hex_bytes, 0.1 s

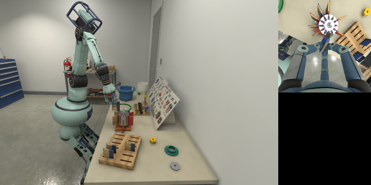R -167 399 906, 29 96 6, 7 4 -100, 3, tips 0 -13 146, 6 5 144, -7 5 144. Base. Camera 612, 2 33 95, 100 -5 0

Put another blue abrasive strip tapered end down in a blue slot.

7E6803856800800800FFF800800800800800800800800800800800800
